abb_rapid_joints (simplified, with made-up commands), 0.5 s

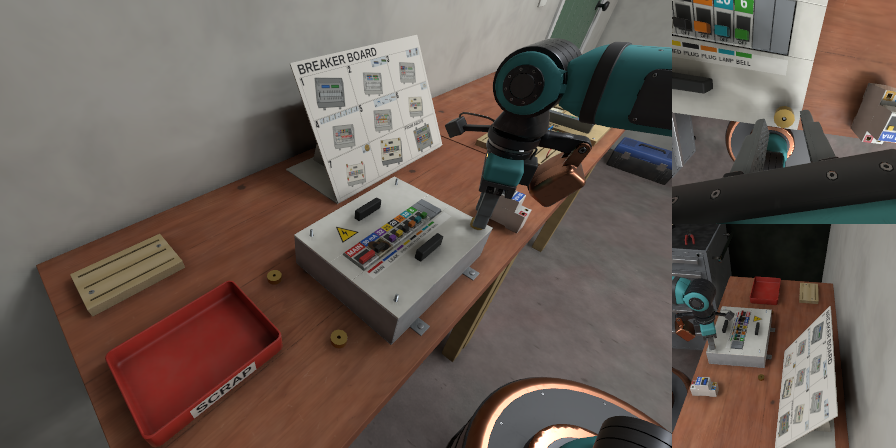R joints 21 -18 116 0 82 157, 445 -147 102, 0 0 -100, 4 -100 0, 37. Base. Camera 488 373 460, 31 -69 -66, -90 -43 3
MoveAbsJ [20.9,-17.9,115.7,0.1,82.0,156.9], v10, fine, tool0;
g_MoveTo 37.5;
Set_base [0.0,0.0,0.0];

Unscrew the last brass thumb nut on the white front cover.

MoveAbsJ [21.0,-17.8,117.5,0.1,80.1,156.8], v40, fine, tool0;
Set_base [-0.1,0.1,0.0];
